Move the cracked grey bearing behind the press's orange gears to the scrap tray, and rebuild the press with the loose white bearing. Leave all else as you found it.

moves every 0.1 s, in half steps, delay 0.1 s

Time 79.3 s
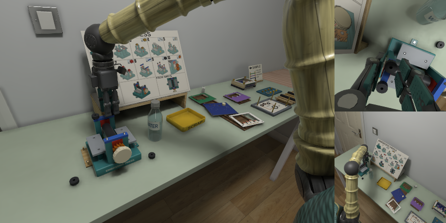C529 R448571389500600500541500409031e552470347

R500500500500616500481e462506409
R500500498500580500500
R500502500502528500500
R500502498502468500500
R498502498500418500500
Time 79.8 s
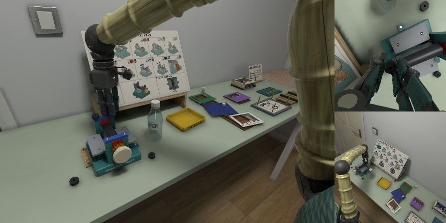C529 R449571389500600500495500400021e548471336

R500502500500390500500e539494593
R500502500498382500500
R498502500498378500500e540504609
R498502500498378500500
R498502500498378500500e534520610
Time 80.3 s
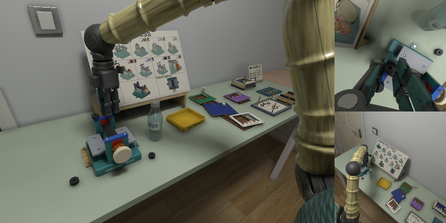C529 R449571389501600501585500448021e557471360

R498502500498378500500
R498502500496378501500e525532607
R498502500498380500500
R498500500498380500500e517542598
R498500500498378500500
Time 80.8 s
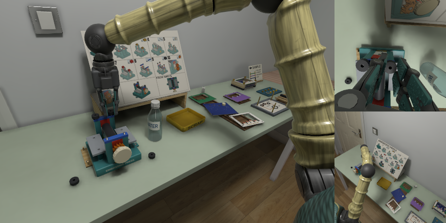C529 R449571389500600501584499554021e564479386

R498500500498378500500e509552588
R498500498498378500500
R498500498498380500500e505554574
R498500498498382500500
R498500500498384500500
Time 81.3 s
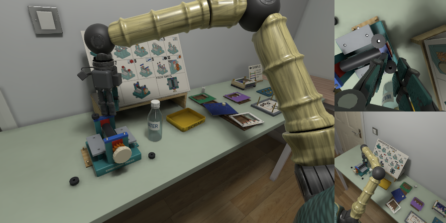C529 R449571389501600501489499599021e565491405

R498500498498384500500e499552561
R498500498498384500500
R498500498496384501500
R498500498496384501500e496552545
R498500498498388500500
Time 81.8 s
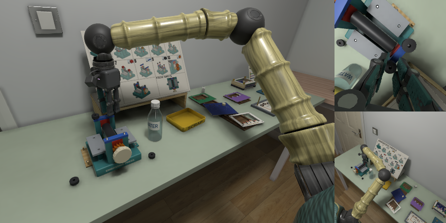C529 R449571389501600501408500538021e565504418

R500500498498388500500e494546536
R500500498498388500500
R500500498498390500500
R500500498498390500500e493540528
R500500498498390500500
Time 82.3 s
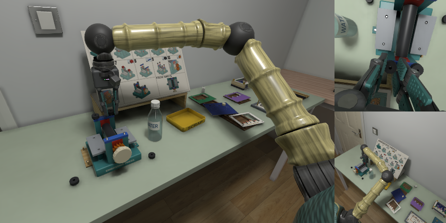C529 R449571389500600500419500441021e563514426

R500500500498390500500e492540524
R500500500500390500500
R500500500498390500500
R500500500498392500500e493534519
R500500500498410500500
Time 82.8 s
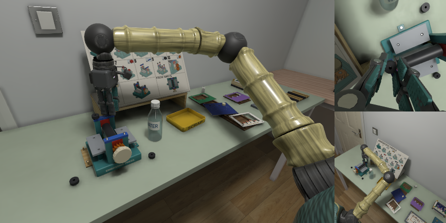C529 R449571389501600500507500400021e561522430

R500500500498450500500
hold
hold
R500500500500502500510
R500498500500510500500
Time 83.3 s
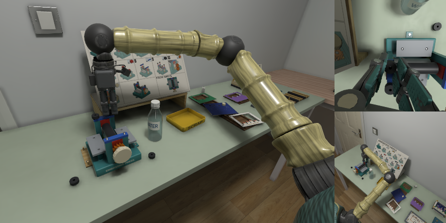C529 R449571389501600500527500404023e560524431

R500498500498544500500
R500496500498582502500e507484493
R500498500500602500500
R500498500502606500500e507472484
R500498500502606500500
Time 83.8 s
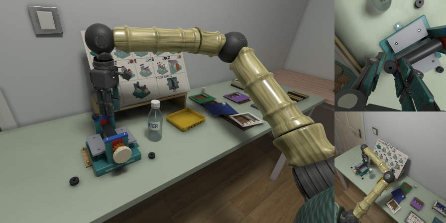C529 R448571389501600500457500410031e562519428

R500498500500608500500
R500498500500610500500e507468481
R500498498500608500500
R500500498500608500500e508466478
R500500498502608500500
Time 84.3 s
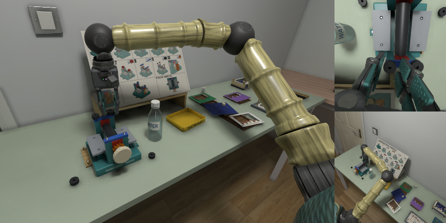C529 R448571389500600499400500491031e564509423

R500498498502606500500e505464471
R500498498500606500500
R502498500500610500500
R500498500502612500500e506458462
R500498498502594500480
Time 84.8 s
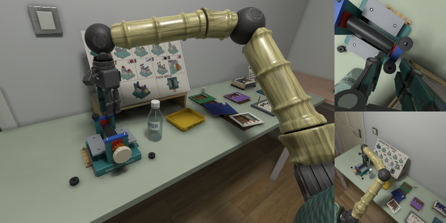C529 R449571389500600500440500580031e565498413

R500502500500548500500
R500502500500492500500
R500500500500440500500
R500500500500406500500e499540539
R500500500500394500500
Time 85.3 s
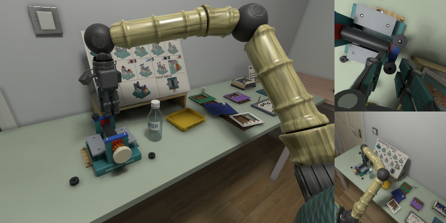C529 R449571389500600500426500568025e565501415

R500500500500392500500
R498500500500392500500e494542536
R498500500498392500500
R498500500498390500500
R498500500500392500500e492538526
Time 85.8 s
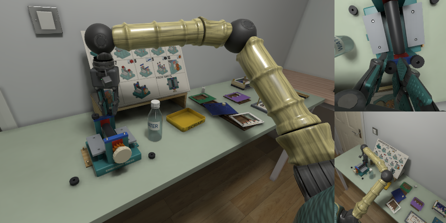C529 R449571389501600500404501472021e563511424

R498500500500392500500
R498500500498392500500
R498498500498394500500e493534519
R498496500500394500500
R498492500498396502500e493530516
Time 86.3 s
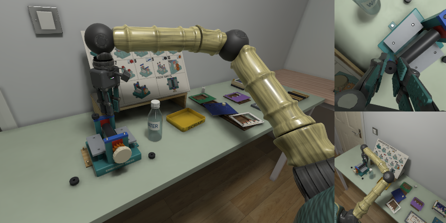C529 R449571389501600500473501404021e561520429

R498488500498398502500e493528516
R498486500500420500500e494518509
R500494498500462500500
R499500496500490500500
hold
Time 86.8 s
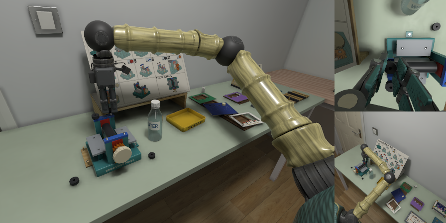C529 R449569389500600500529500404021e560524431

hold
R496476501500528500500
R488454502500558500500
R462460505500578500500e474468466
R433480510502590500500e450474456
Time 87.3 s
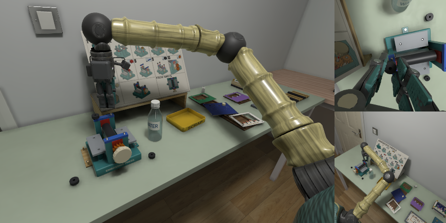C529 R445562390500600499492499400021e558519427

R413498515502596500500e436478448
R409500516500598502500
R409498516500598502500
R410502518502598502500
R414512517502598500500e427502442
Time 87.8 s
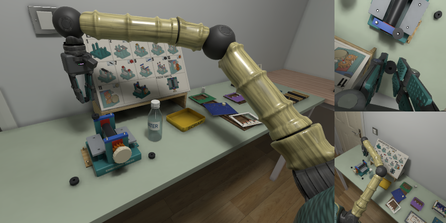C529 R421562395501600499416500446021e539514411

R421520514502600502500e432510449
R439534511502600502500e448510458
R455546508502598502500e462510468
R472560505502594502500e476508482
R486574502500592500500e489506494
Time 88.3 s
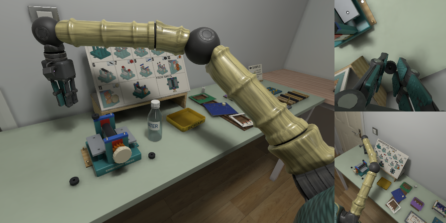C529 R406573398500600500406500535021e526517400

R496586501500596500500e496504499
R500592500500590500500e496506501
R500592498500560500500e495514505
R500582498500524500500e494522511
R502562500500506502500
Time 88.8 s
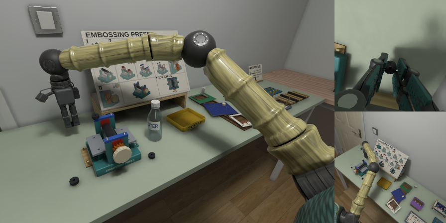C529 R405597398501600500445500584021e523520401

R502542500
R500520500500500500500
R500512498
R500506498
hold
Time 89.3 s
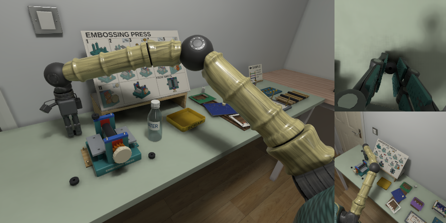C529 R405603398500600500445500584021e523522402

hold
R500500500500500500511
hold
hold
hold
R500494498500504500500
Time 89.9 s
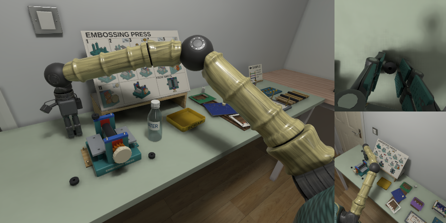C529 R405603398500600500445500584032e523522402

R500472498500522500500
R500448500500546500500
R502430500500578500500
R502424498500602500500e505454460
R500422498502612500500e504456457
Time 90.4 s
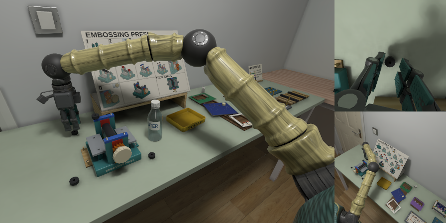C529 R405592398500600499487501599032e524514396

R500424498502614500500e502458453
R506428497500614498500e503456451
R509432494500614500500e506456452
R517442491500614500500e512454455
R524452488500610500504e518452454
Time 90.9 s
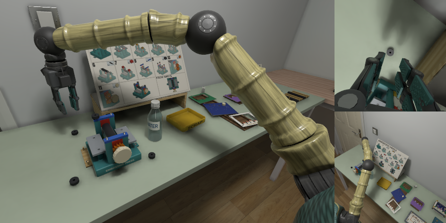C529 R407572397500600500581500558032e526502383

R529462483500608500500e524450453
R537468479500610498500e528448450
R546476476500610498500e535444443
R552484474500608500500e540442438
R560492471502610500500e542442430
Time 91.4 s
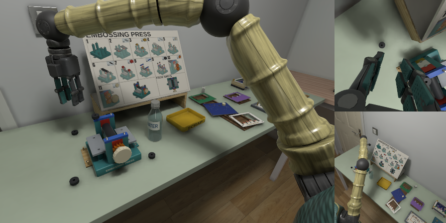C529 R417564392500600500591500459036e535487368

R565496466500612498500e541442420
R567498464500610498500e539446410
R567500466500606500500e536454404
R552508474500592500500e513472390
R532518484500578498500e480496376
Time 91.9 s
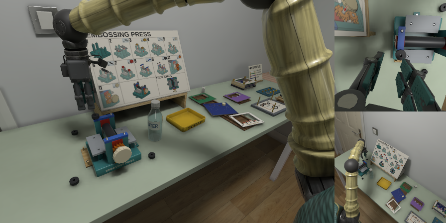C529 R434564383499600500513500401036e544474343

R512516490500548498500e471508406
R503508495502518498500
hold
R500500502500500500500
hold
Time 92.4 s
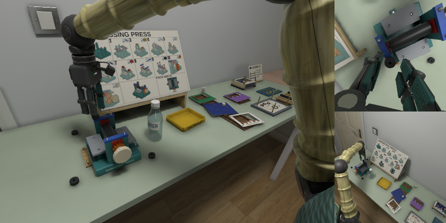C529 R437566382500600500483500401036e541475330

R502516500
R505536503
R503536504
R500518502500500500476
hold
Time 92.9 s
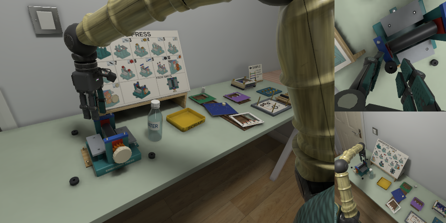C529 R438572382500600500483500401036e539475331

R500500500
hold
R501500504500498500500
R501500504500464500500
R501500504500416500500e526490566
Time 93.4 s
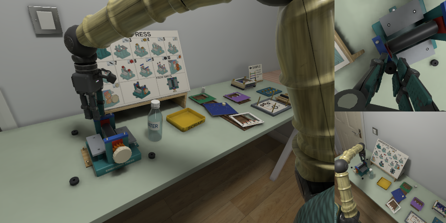C529 R438572382500600500487500401021e540475333

R501500504500388500500
R501500504500380500500e534494598
R501500504500380500500
R501500504498380500500e530508600
R500500502498380500500
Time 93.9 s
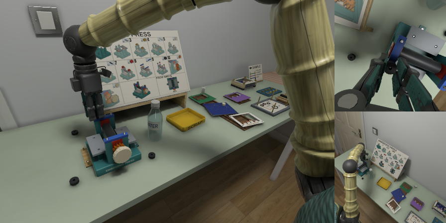C529 R437572382500600500579500439021e548474357

R500500502498380500500e524520599
R500500502498380500500
R500500502498380500500e517532596
R500500502498382500500
R500500502500380500500e511540587
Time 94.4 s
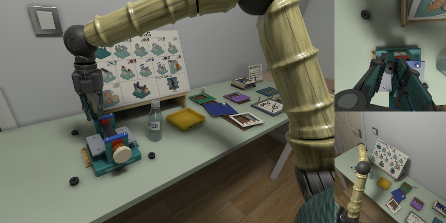C529 R437572382500600500589500545021e553481381

R500500502500380500500
R500500502498380500500
R498500502498382500500e502548571
R498500502500386500500
R498500502500386500500e498548559
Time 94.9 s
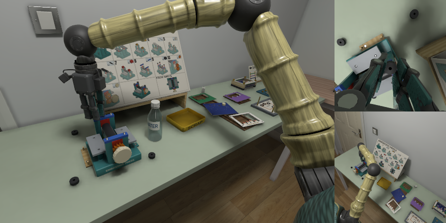C529 R437572382500600500499500600021e554492400

R498500502500386500500
R498500502498386500500
R498500502498386500500e496546545
R498500502500388500500
R498498502500390500500e493544538
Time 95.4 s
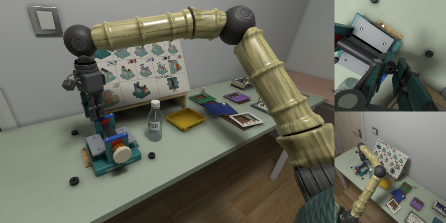C529 R437572382500600500412500547021e553504412

R498498500500392500500
R498500500498392500500
R498500500498392500500e493538528
R498500500500390500500
R498500500500392500500e492538524
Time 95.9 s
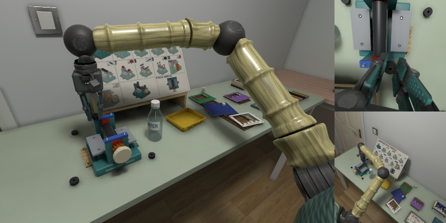C529 R437572382500600500414500449021e551514419

R498498500500392500500
R498498500500390500500
R498498500500392500500e491534518
R498500500500396500500
R498500500498412500500
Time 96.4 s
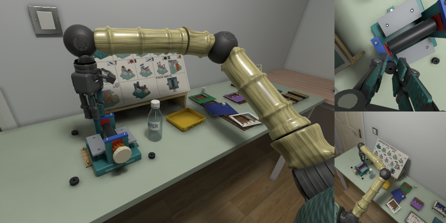C529 R437572382500600500498500400021e549523424

R498500500498452500500
hold
hold
R498498500500502500511
R498496500500512500500
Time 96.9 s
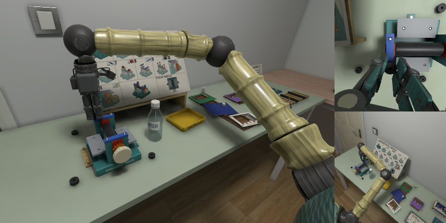C529 R437572382500600500529500404021e549524425

R498496500500548500500e502494498
R500498498500584500500
R499500496500602500500
R500500498500606502500e509470484
R502498498500606500500
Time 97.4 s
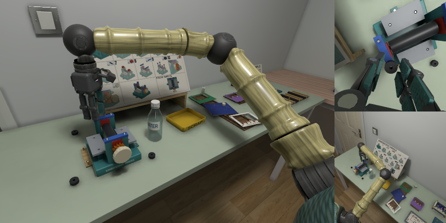C529 R437572382500600500466500406032e550518422

R502498500500606500500e509470482
R500498500500608500500
R500500500500608500500e506466479
R500498500500608500500
R502500500500608500500e508464474
